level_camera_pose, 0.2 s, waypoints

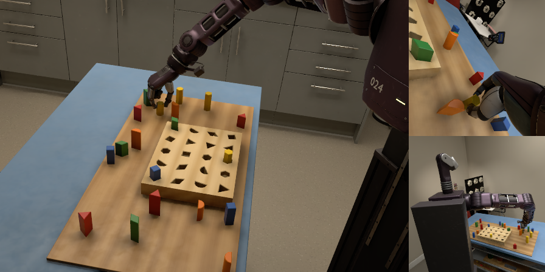R -79 633 1043, 0 100 0, -93 0 -36, 11, tips 13 22 104, 13 54 105, 6 37 62, -9 34 55, -18 33 49. Base. Camera 675, 5 58 82, 100 -8 0
R480658511500600500407500464011t500500500i500500500m500500500r500500500l500500500 B500500500

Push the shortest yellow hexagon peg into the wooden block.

R480657511500600500407500463000t500506499i501492498m500499499r500500499l500500499
